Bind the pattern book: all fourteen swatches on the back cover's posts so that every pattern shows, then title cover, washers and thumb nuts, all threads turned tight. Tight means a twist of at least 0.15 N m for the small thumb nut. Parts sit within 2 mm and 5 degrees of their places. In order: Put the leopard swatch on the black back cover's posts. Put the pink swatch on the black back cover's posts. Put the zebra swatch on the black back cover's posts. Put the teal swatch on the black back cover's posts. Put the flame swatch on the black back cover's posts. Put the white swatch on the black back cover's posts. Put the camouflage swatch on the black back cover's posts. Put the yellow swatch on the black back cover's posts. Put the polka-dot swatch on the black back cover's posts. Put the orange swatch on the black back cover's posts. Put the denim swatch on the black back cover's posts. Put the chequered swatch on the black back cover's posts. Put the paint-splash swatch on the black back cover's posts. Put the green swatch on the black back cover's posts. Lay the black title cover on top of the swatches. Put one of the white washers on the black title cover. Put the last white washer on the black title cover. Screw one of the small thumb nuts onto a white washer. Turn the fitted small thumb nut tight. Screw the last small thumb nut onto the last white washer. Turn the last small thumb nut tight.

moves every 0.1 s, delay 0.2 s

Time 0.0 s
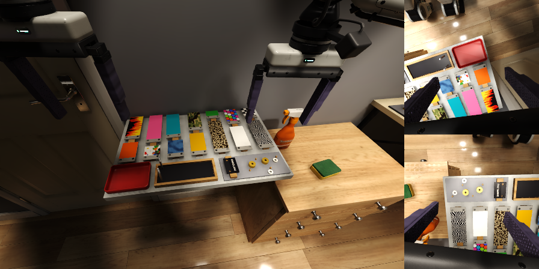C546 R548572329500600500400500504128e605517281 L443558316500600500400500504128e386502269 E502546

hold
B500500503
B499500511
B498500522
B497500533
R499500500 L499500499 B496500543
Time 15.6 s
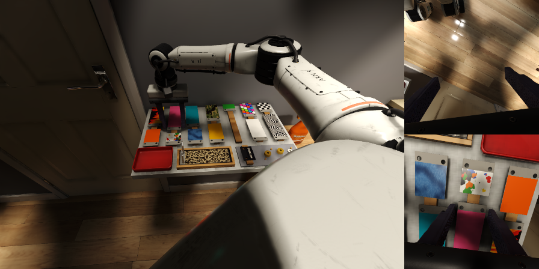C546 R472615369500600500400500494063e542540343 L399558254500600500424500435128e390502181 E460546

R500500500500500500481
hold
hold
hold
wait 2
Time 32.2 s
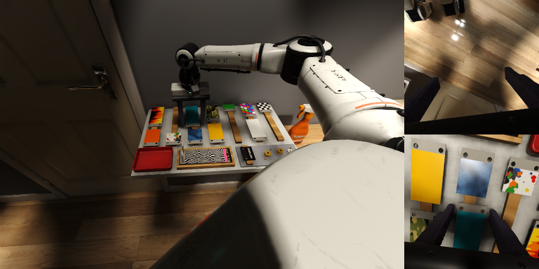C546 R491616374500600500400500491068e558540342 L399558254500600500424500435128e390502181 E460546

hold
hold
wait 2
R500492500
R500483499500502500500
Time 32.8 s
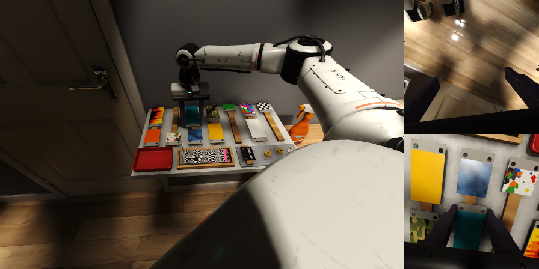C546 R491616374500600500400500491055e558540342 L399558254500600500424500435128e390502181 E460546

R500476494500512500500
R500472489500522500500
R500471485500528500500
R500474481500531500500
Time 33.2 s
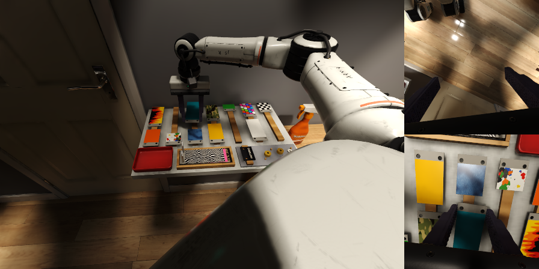C546 R491604371500600500401500515055e560536342 L399558254500600500424500435128e390502181 E460546

R499480477499532500500
R498486473499532500500e506490498
R499493469500532500500
R499498465500532500500
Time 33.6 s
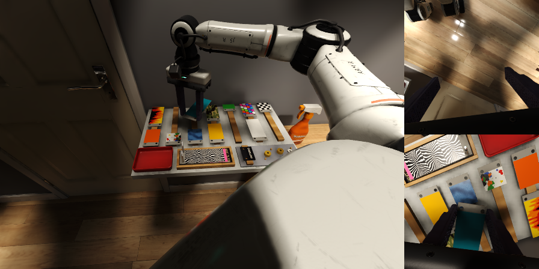C546 R490596360500600501420500560055e563532341 L399558254500600500424500435128e390502181 E460546

R499500463499532500500
R498501464499532500500
R498501464499532500500
R498501464499531500500
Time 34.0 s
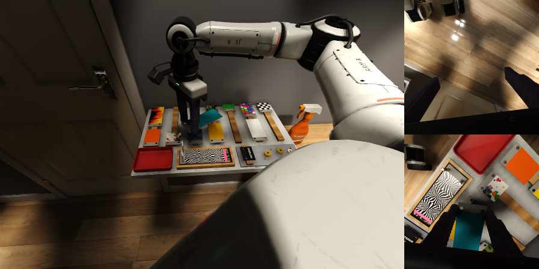C546 R490596346500600501452500588055e565531341 L399558254500600500424500435128e390502181 E460546

R499501470499526500500
R499501477500520500500
R500500487500511500500
R500500496
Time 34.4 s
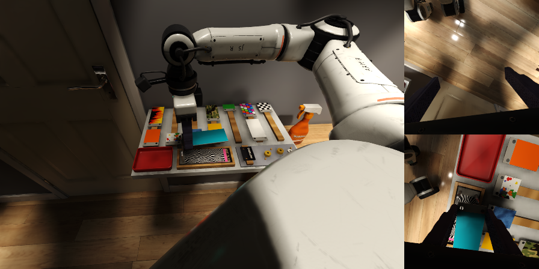C546 R489596332500600501490499600055e564531341 L399558254500600500424500435128e390502181 E460546

hold
hold
R495502500
R492504500
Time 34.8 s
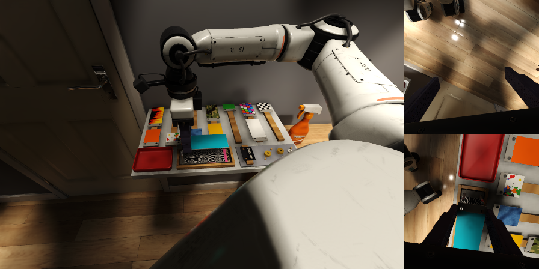C546 R489596331500600500493500600055e563531341 L399558254500600500424500435128e390502181 E460546

R493505500
R495505500
R498504500500500501500e500499500
R500504500e501497499
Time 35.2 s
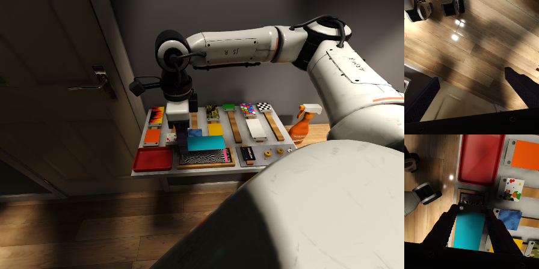C546 R486598331501600500493500600055e560531342 L399558254500600500424500435128e390502181 E460546

R500504500
R500505500
R500512500
R500520500
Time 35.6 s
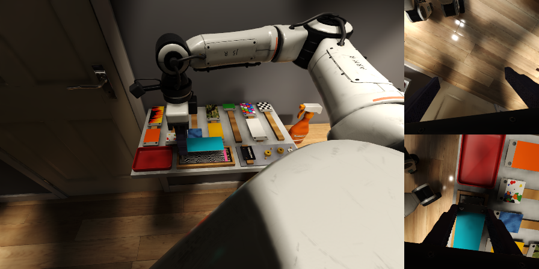C546 R486600331500600500493500600055e561530341 L399557254500600500424500435128e390502181 E460546

R500524500
R500523500
R500518500
R500511500500500500513
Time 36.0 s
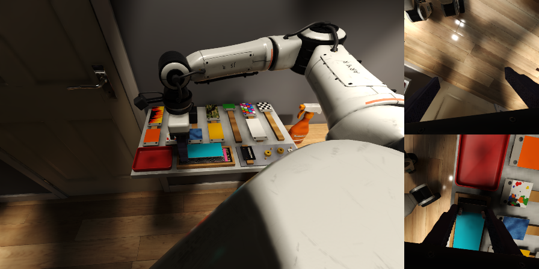C546 R486610331500600500493500600055e560535342 L399557254500600500424500435128e390502181 E460546

R500505500
hold
hold
hold
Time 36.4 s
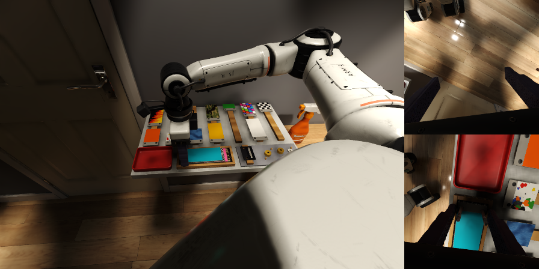C546 R486613331500600500493500600068e560536342 L399557254500600500424500435128e390502181 E460546

hold
R500489500500497500500
R500479500500492500500
R500472500500486500500
R499468501500482500500
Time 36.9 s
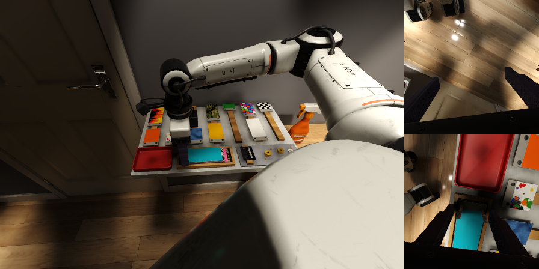C546 R486608331500600500487500599068e560534342 L399557254500600500424500435128e390502181 E460546

R496468504500478500500
R491473510500475499500
R480485525500472499500e480491501
R470497538500468500500
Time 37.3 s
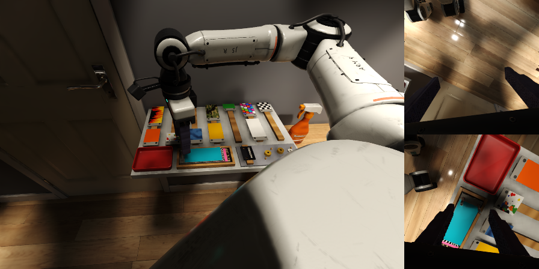C546 R484594333500600500455500590068e559530342 L399557254500600500424500435128e390502181 E460546

R465503545500466500500
R464505546500465500500
R463506546501465500500
R464510545502466501500
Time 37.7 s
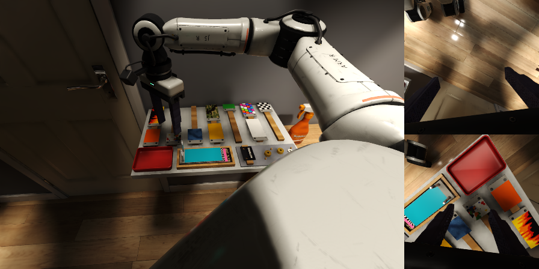C546 R468595354501600499414501550068e544530342 L399558254500600500424500435128e390502181 E460546

R467521541501467501500
R471530537501469501500
R478528528502476501500
R486521518502484501500
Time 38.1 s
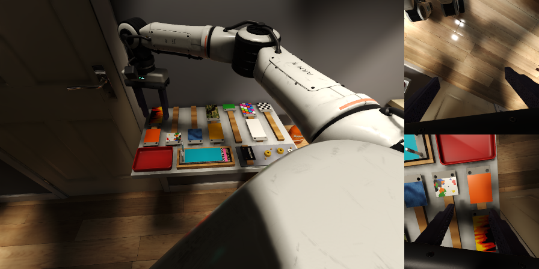C546 R455603370500600498400501509068e523536338 L399558254500600500424500435128e390502181 E460546

R494511510502492500500
hold
hold
hold
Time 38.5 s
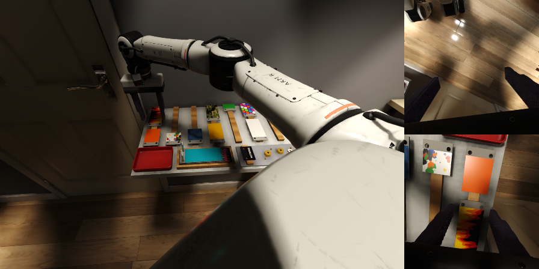C546 R452608374501600499400500493068e515539335 L399558254500600500424500435128e390502181 E460546

R499509500
R499517500
R500517500
R500512500
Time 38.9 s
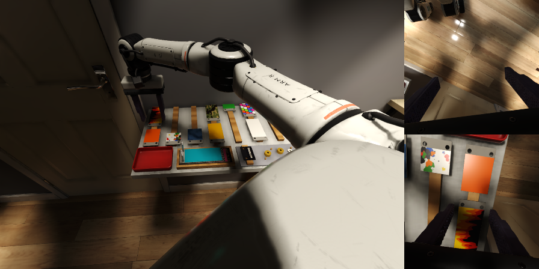C546 R451612375500600500400500494068e515541335 L399558254500600500424500435128e390502181 E460546

R500506500
hold
R500501500
R500501500500500500476
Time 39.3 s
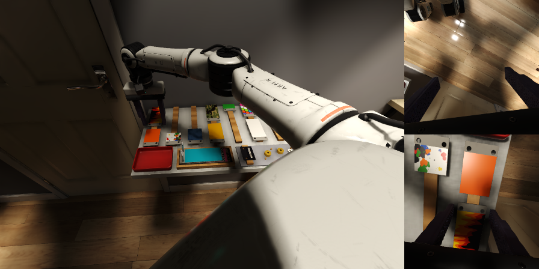C546 R451615375500600500400500494068e515542335 L399558254500600500424500435128e390502181 E460546

R500500500
hold
hold
hold
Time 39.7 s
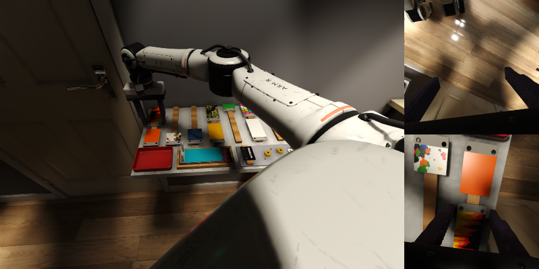C546 R451615375500600500400500494061e515542335 L399558254500600500424500435128e390502181 E460546

hold
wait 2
R500492500
R501483499500502500500
R507476492500511500500
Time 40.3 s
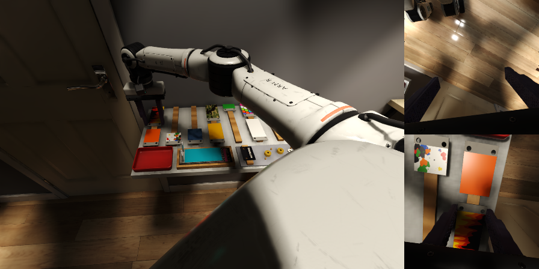C546 R451614374500600500400500494055e515542335 L399558254500600500424500435128e390502181 E460546

R513473485500521500500
R519471480500527500500
R521472476499531500500
R524478472499532500500e535485508
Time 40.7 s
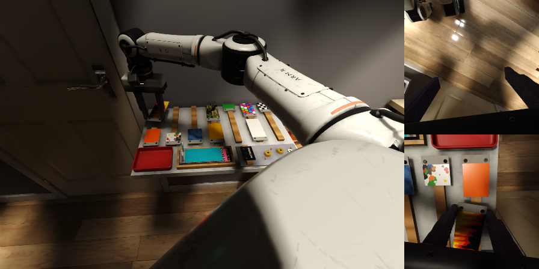C546 R457602369500600501402500522055e526535339 L399558254500600500424500435128e390502181 E460546

R526486469499532500500e537488506
R529494467499533500500
R530499465498533500500
R530501465498532500500
